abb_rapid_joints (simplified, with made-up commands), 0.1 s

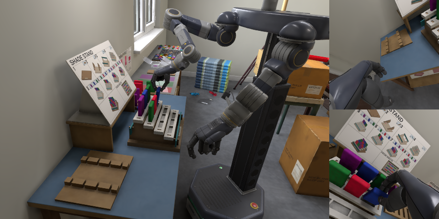R joints 27 101 -111 112 51 -90 123, 485 -146 221, 15 -9 -99, 84 -51 17, 12, tips 15 33 124, 24 60 125, 7 60 125, -10 43 56, -22 42 51. L joints -6 36 44 100 4 -101 -48, 503 329 182, 0 0 -100, -98 21 0, 58, tips 15 -10 124, 24 -84 126, 7 -83 126, -10 -40 66, -21 -39 60. Torso joints 622. Base. Camera 860 795 644, -35 -81 -47, -92 38 5
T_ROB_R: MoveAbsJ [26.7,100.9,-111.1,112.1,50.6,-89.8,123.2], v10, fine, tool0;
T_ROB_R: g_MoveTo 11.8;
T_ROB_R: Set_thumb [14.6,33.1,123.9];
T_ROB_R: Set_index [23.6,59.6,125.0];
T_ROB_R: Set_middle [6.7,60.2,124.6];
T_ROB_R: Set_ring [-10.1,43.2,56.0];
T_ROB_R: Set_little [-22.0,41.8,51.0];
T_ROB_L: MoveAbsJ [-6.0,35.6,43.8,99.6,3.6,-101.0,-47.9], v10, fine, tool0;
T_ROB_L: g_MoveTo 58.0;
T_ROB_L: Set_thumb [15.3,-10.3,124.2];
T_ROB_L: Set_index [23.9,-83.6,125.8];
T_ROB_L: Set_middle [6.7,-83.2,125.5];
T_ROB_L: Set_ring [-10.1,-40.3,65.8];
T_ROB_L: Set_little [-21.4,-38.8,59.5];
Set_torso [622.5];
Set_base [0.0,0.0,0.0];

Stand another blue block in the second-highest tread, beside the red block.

T_ROB_R: MoveAbsJ [27.0,100.4,-110.2,110.9,52.3,-89.8,122.8], v50, fine, tool0;
T_ROB_R: g_MoveTo 0.0;
T_ROB_R: Set_thumb [16.6,50.1,118.0];
T_ROB_R: Set_index [22.1,50.6,122.0];
T_ROB_R: Set_middle [6.1,51.3,120.7];
T_ROB_R: Set_ring [-10.7,42.6,55.6];
T_ROB_R: Set_little [-21.3,41.0,51.3];
T_ROB_L: g_MoveTo 58.2;
T_ROB_L: Set_thumb [15.2,-10.6,124.2];
T_ROB_L: Set_index [23.9,-83.8,125.8];
T_ROB_L: Set_middle [6.6,-82.8,125.5];
T_ROB_L: Set_ring [-10.2,-40.4,66.0];
T_ROB_L: Set_little [-20.8,-38.5,59.7];
Set_base [0.0,0.2,0.0];
